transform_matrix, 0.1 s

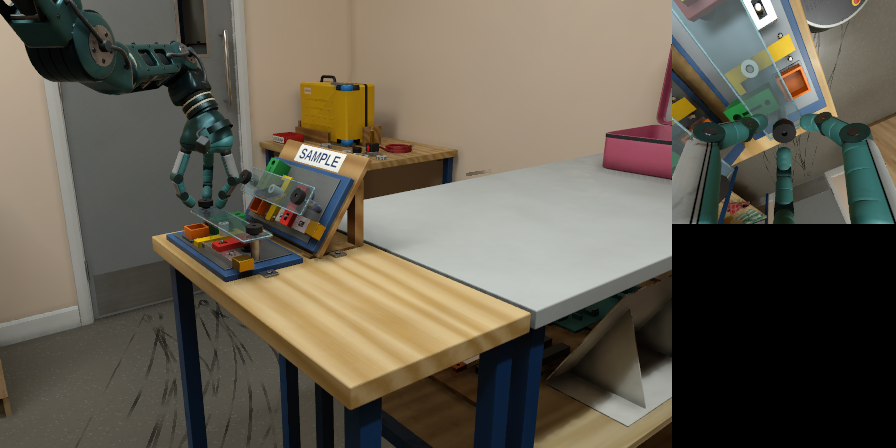R 460 291 927, -6 9 -99, -57 82 11, 43, tips 0 -30 152, 26 15 152, -26 15 153. Base. Camera 91 -719 1192, 52 80 -29, 84 -55 -1
matrix: -0.822 -0.566 -0.063 0.460 -0.569 0.817 0.095 0.291 -0.002 0.114 -0.993 0.927; gripper: 0.043; thumb: 0.000 -0.030 0.152; index: 0.026 0.015 0.152; middle: -0.026 0.015 0.153
base: 0.000 0.000 0.000

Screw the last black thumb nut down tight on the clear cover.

matrix: -0.419 -0.902 -0.099 0.460 -0.908 0.417 0.042 0.290 0.003 0.107 -0.994 0.927; index: 0.025 0.015 0.153
